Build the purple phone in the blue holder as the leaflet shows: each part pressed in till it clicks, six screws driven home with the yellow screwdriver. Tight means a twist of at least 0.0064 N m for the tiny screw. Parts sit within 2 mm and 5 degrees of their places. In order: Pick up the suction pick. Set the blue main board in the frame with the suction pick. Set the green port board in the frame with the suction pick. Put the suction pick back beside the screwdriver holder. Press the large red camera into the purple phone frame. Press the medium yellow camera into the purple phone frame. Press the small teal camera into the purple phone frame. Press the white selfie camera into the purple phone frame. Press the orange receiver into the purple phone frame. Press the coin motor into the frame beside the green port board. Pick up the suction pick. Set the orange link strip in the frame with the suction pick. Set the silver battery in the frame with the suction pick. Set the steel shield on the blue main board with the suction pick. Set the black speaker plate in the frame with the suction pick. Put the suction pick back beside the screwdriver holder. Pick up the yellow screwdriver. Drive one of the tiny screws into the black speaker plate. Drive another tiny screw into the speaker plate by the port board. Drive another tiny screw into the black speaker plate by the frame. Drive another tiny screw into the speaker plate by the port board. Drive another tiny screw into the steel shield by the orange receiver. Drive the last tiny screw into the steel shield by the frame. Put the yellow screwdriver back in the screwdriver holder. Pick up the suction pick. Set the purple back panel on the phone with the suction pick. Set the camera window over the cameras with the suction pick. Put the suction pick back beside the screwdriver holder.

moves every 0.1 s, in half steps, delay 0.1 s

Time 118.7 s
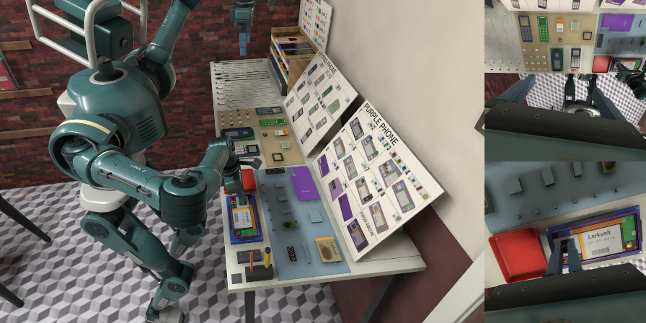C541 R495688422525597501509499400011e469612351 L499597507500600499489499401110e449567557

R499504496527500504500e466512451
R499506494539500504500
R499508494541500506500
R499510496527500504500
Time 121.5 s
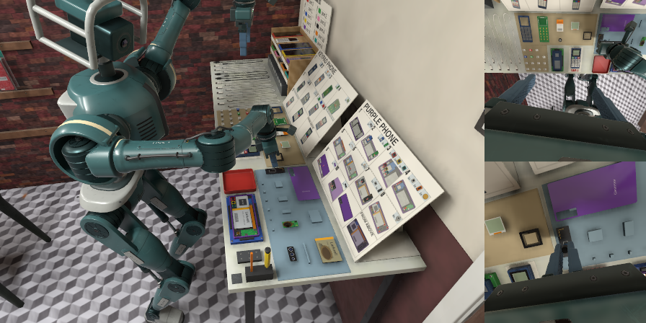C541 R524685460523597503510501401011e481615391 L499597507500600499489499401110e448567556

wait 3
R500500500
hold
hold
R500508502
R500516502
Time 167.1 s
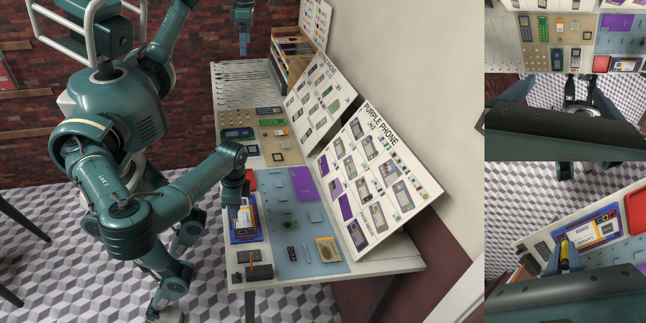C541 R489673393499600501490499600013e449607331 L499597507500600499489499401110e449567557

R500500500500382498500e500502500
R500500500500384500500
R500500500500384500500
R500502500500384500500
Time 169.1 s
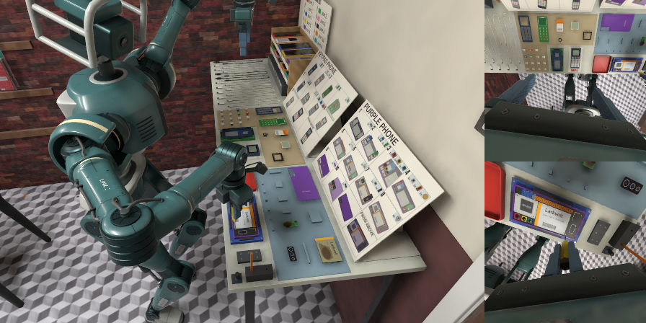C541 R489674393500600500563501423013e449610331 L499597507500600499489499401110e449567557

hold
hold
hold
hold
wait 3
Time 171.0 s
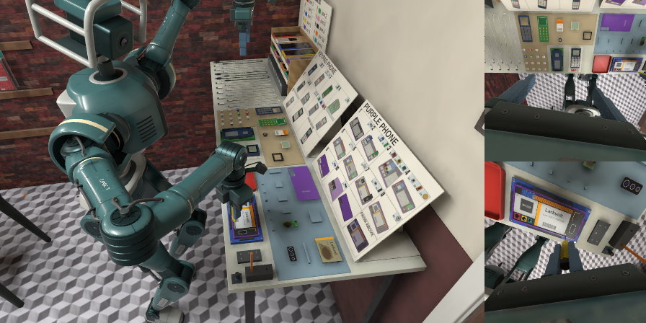C541 R489674393500600500563500423013e449610331 L499597507500600499489499401110e449567557

hold
hold
hold
hold
hold
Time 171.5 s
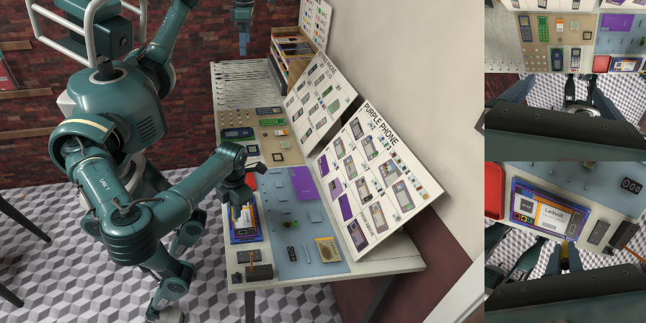C541 R489674393500600500563500423013e449610331 L499597507500600499489499401110e449567557

hold
hold
hold
hold
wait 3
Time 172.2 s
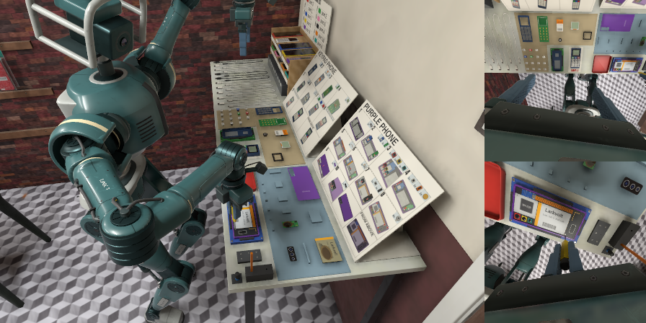C541 R489674393500600500563500423013e449610331 L499597507500600499489499401110e449567557

hold
hold
hold
R500508500500548500500
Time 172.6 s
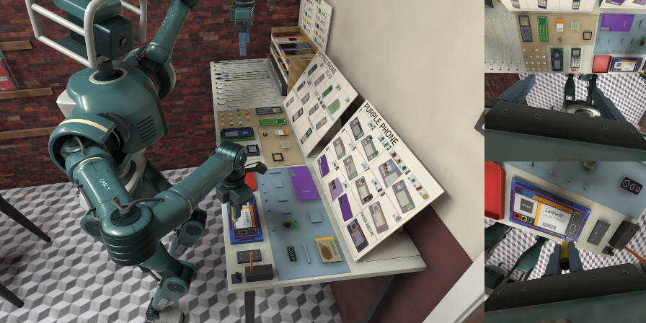C541 R489674393500600500563500423013e449610331 L499597507500600499489499401110e449567557

R502508500500596500500e502498502
R502508500500616500500e500494500
R500508500500618500500e500498500
R500508500500618500500e497502496
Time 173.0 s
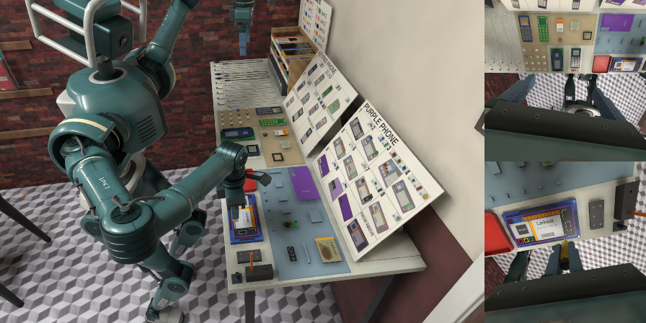C541 R489674394499600500504500400013e449609331 L499597507500600499489499401110e449567557

R500508498500618500500e500500500
R500508498500618500500e500500500
R500508500500618500500e497500496
R500508500500618500500e500500500
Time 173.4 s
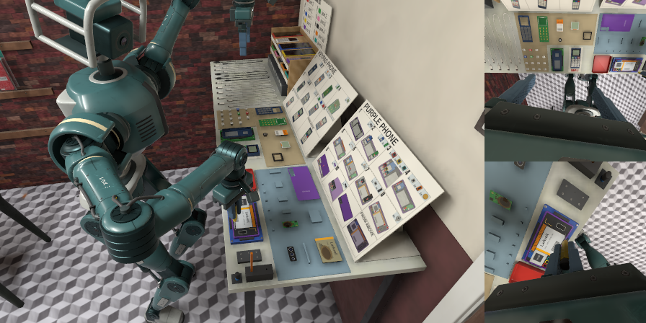C541 R489674394500600500427500431013e449609331 L499597507500600499489499401110e449567557

R500508500500618500500
R500508500500620500500
R500508498502618500500
R500508498502616500500e498500498
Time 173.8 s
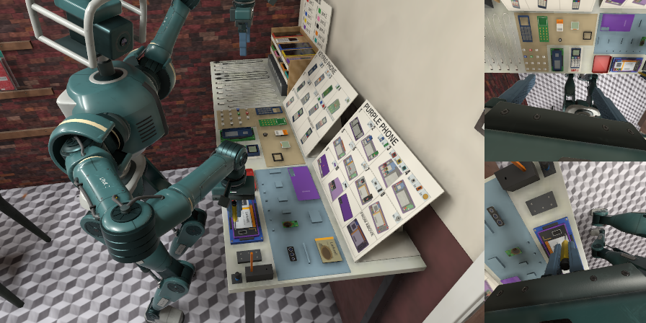C541 R489674394500600500400500510013e449609331 L499597507500600499489499401110e449567557

R500508500500618500500e500494500
R500508500500618500500e503496504
R500508500500620500500
R500508500500618500500
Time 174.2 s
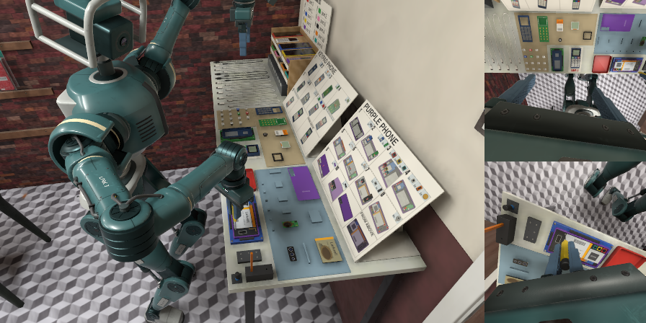C541 R489674393500600500441500581013e449608331 L499597507500600499489499401110e449567557

R500508500500618500500e500500498
R500508500502618500500e500496502
R500508500502618500500e500496502
R500508500500620502500
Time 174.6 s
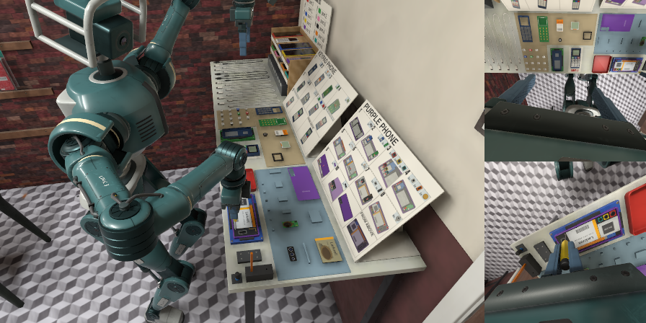C541 R490674393500600500522500597013e449607331 L499597507500600499489499401110e449567557

R500508500500620502500
R498508500500618500500
R498508500500618500500e500498500
R498508500502618500500e500498502
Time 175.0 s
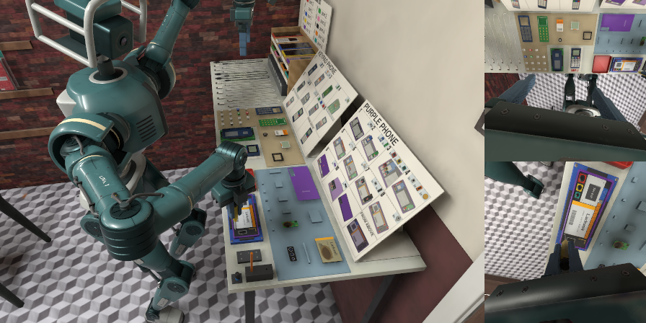C541 R490674393500600500593500537013e449607332 L499597507500600499489499401110e449567557

R500508500502610502500e500494502
R500502500502570502500e500496502
R498496500500520502500
R498496500500462500500
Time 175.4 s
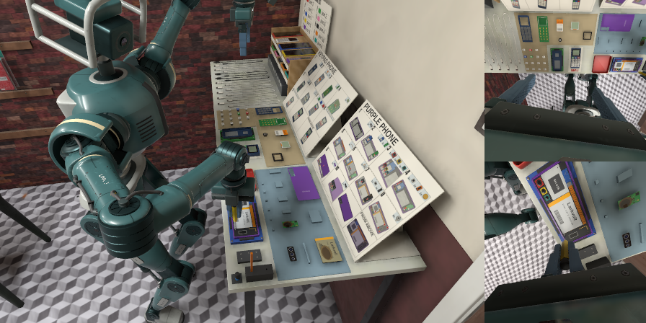C541 R489674393499600500599501488013e449606332 L499597507500600499489499401110e449567557

R500494500500416500500
R500496500500394500500
R500496500500390500500
R500496500500390500500e497500496
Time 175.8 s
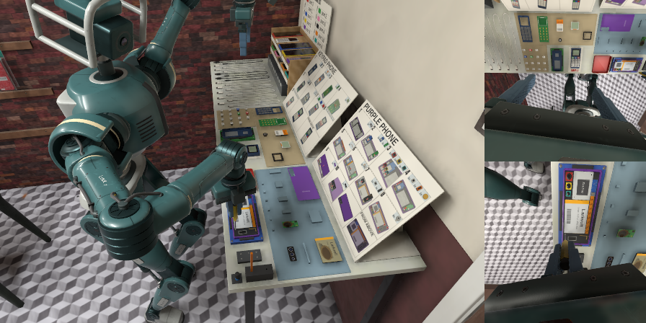C541 R489673393499600500589500545013e449607331 L499597507500600499489499401110e449567557

R500496500500396498500
R500498500500434498500
R500500500500474500500
hold
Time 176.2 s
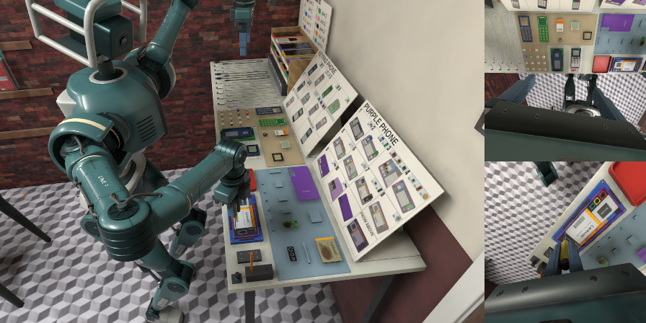C541 R489672393500600500548500588013e449607331 L499597507500600499489499401110e449567557

hold
hold
R498506500
R498512498
R498512498
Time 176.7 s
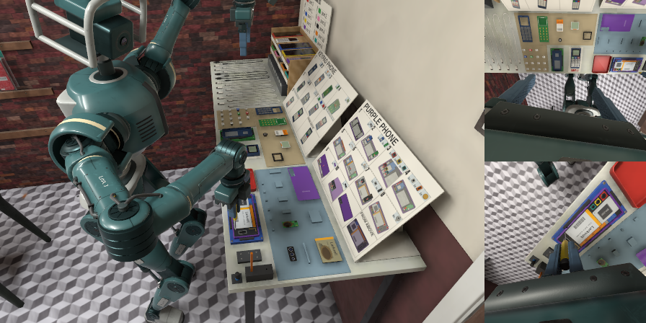C541 R489673393500600500548500588013e449608331 L499597507500600499489499401110e449567557

R500508500
R500508500
R500510500
hold
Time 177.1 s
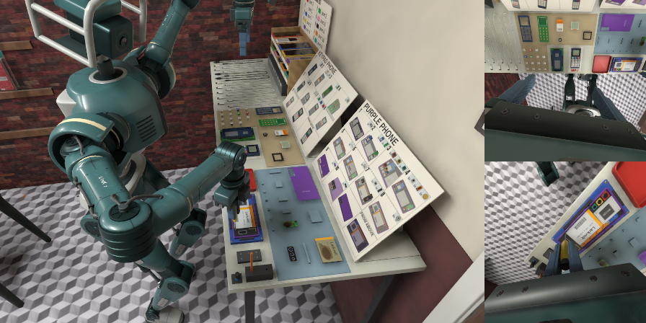C541 R489674393500600500548500588013e449608331 L499597507500600499489499401110e449567557

hold
hold
R500504500
R500498502
hold
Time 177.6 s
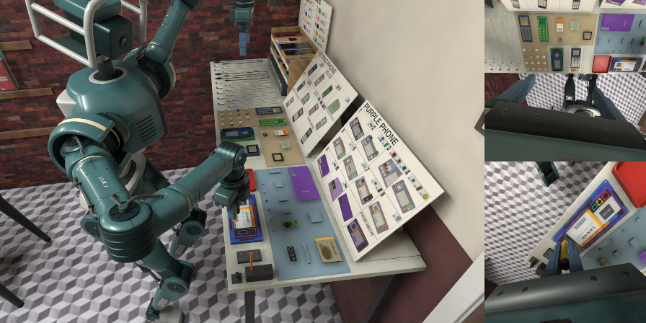C541 R489674393500600500548500588013e449608331 L499597507500600499489499401110e449567557

R500500502
R500502500
R500504500
R500506500
R500510500
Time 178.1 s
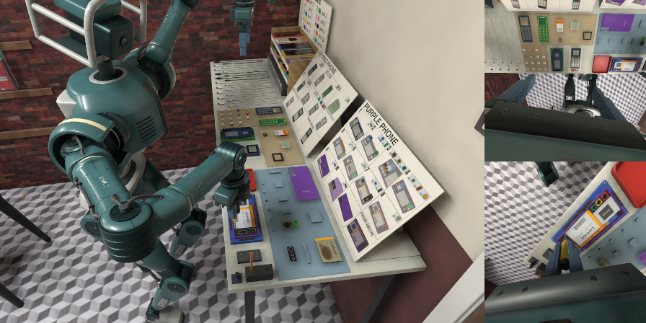C541 R489674394500600500548500588013e449608331 L499597507500600499489499401110e449567557

hold
hold
R500510498
hold
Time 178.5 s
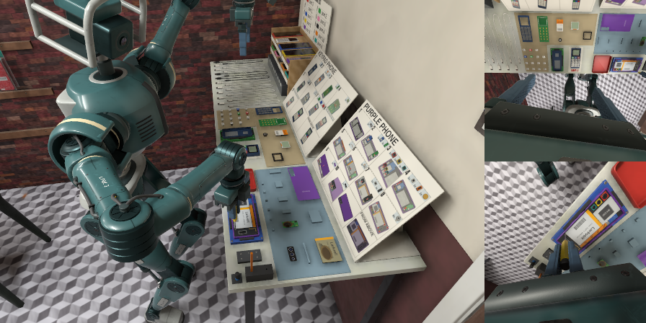C541 R489674394500600500548500588013e449608331 L499597507500600499489499401110e449567557

hold
hold
hold
hold
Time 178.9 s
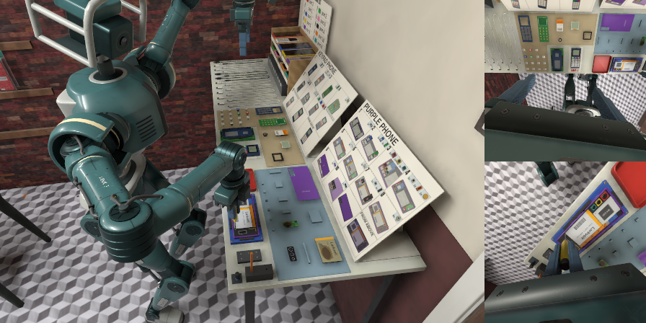C541 R489674394500600500548500588013e449608331 L499597507500600499489499401110e449567557

hold
hold
hold
hold
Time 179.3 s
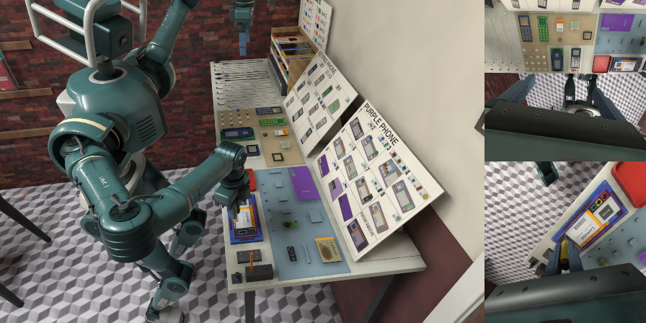C541 R489674394500600500548500588013e449608331 L499597507500600499489499401110e449567557

hold
hold
hold
hold
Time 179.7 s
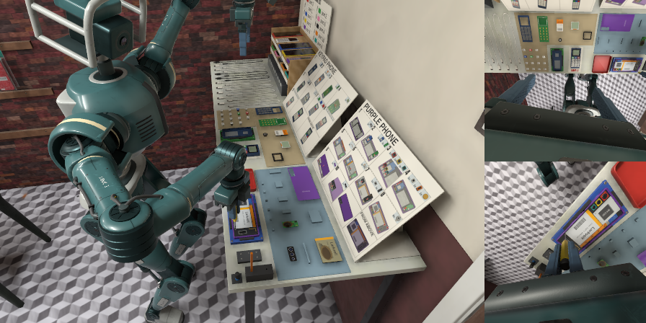C541 R489674394500600500548500588013e449608331 L499597507500600499489499401110e449567557

hold
hold
hold
hold
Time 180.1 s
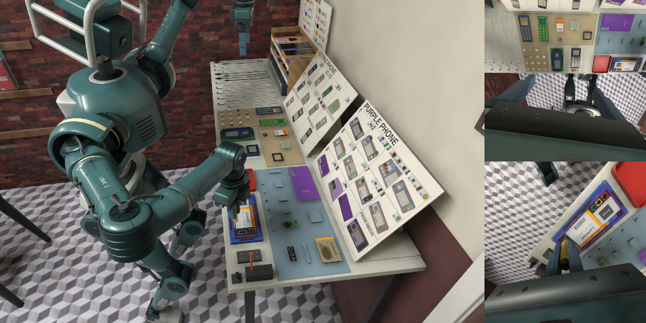C541 R489674394500600500548500588013e449608331 L499597507500600499489499401110e449567557

hold
hold
hold
hold
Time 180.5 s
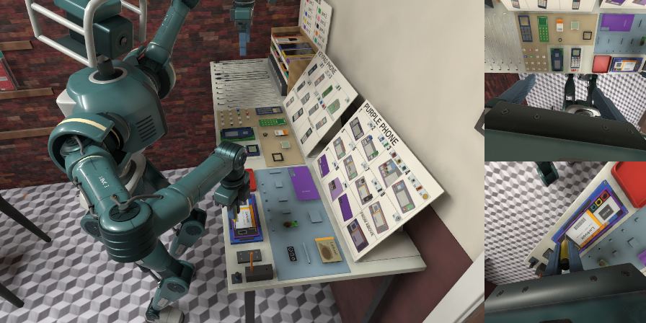C541 R489674394500600500548500588013e449608331 L499597507500600499489499401110e449567557

hold
hold
hold
hold
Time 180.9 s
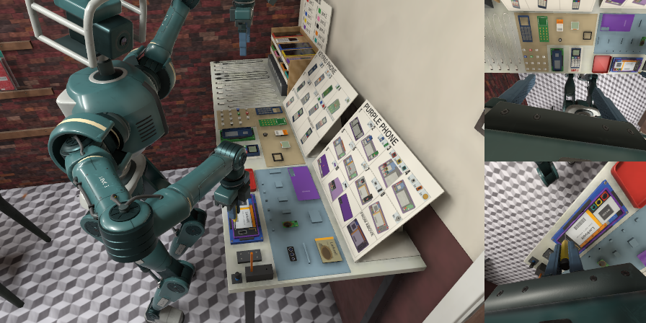C541 R489674394500600500548500588013e449608331 L499597507500600499489499401110e449567557

hold
hold
hold
hold
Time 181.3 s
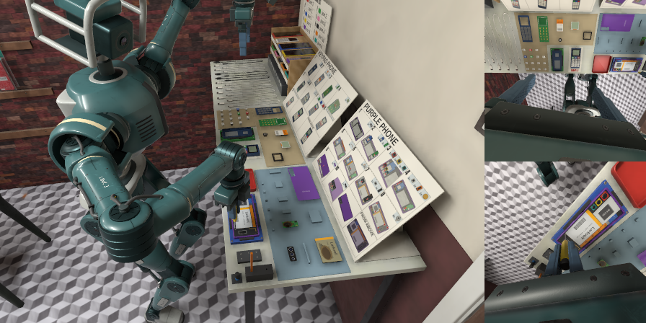C541 R489674394500600500548500588013e449608331 L499597507500600499489499401110e449567557

hold
hold
R500504498
R500498498
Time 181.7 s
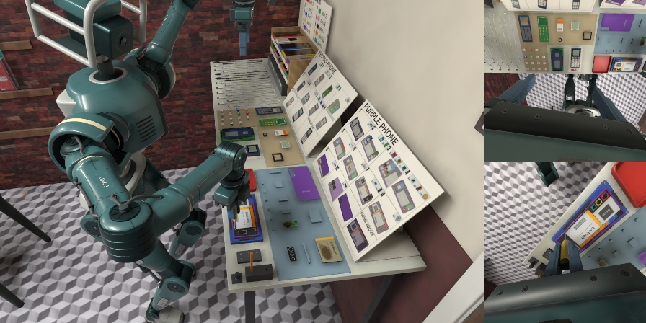C541 R489674394500600501548499588013e449608331 L499597507500600499489499401110e449567557

hold
R500500500
R500502500
R500504500
R500506500
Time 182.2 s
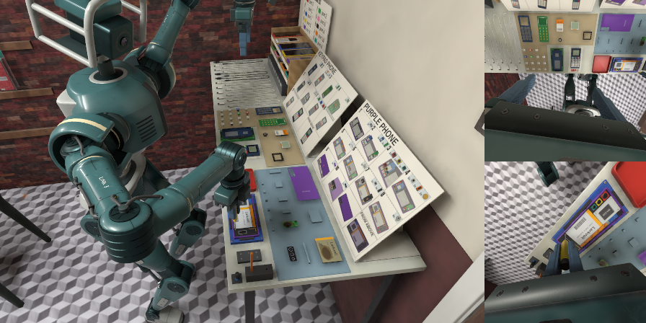C541 R489674393500600500548500588013e449608331 L499597507500600499489499401110e449567557

R500510500
hold
hold
hold
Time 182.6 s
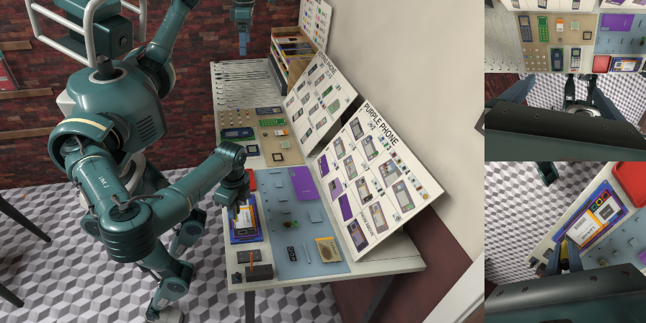C541 R489674393500600500548500588013e449608331 L499597507500600499489499401110e449567557

hold
hold
hold
R500510500500544500500e500496500
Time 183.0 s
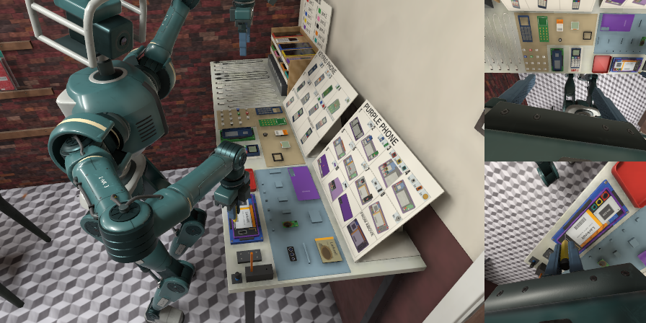C541 R489674393500600500548500588013e449608331 L499597507500600499489499401110e449567557

R500510500500590500500e500494500
R502510500500610500500e500500498
R502510500502612502500
R502510500502612500500e500500500
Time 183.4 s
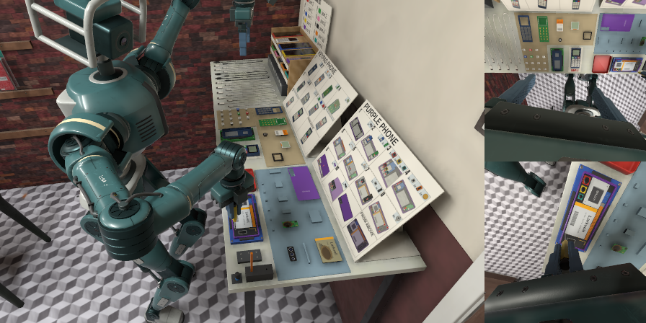C541 R489674394500600500590500544013e449607331 L499597507500600499489499401110e449567557

R500510500500604500500e500496500
R500510500500568500500
hold
R500504498500506500500
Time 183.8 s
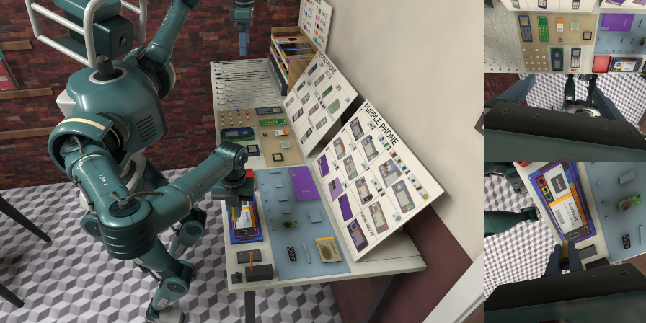C541 R489674394500600500599500486013e449607332 L499597507500600499489499401110e449567557

R500498498
R500492500
R500490500
R500492500
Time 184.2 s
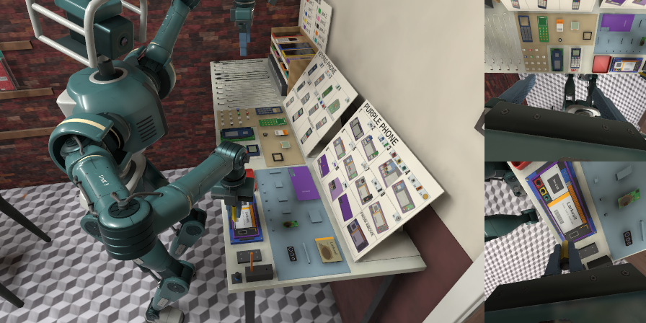C541 R489673393500600500599500485013e449606331 L499597506500600499489499401110e449567557

hold
hold
hold
hold
R500504500500450500500
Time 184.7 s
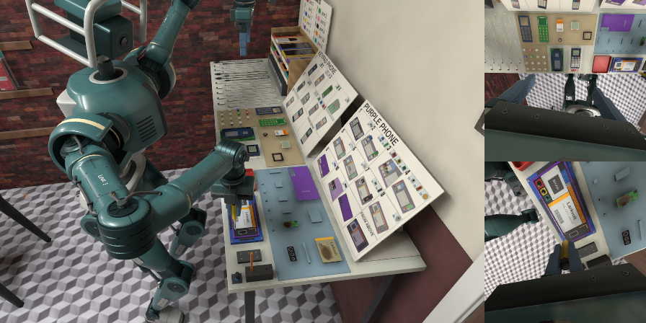C541 R489672393500600500599500485013e449606331 L499597507500600499489499401110e449567557

R500508500500400500500
R500506500500380500500e500502500
R500502500500380500500
R500500500500378500500
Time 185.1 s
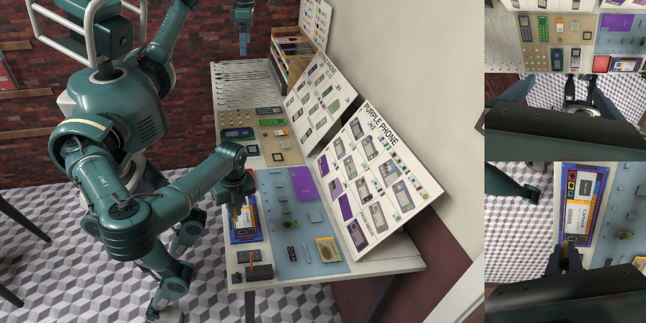C541 R489673393500600501580500560013e449607331 L499597507500600499489499401110e449567557

R498500498500380500500
R500500500500380500500e500504498
R500500500500380500500
R500500500500378500500
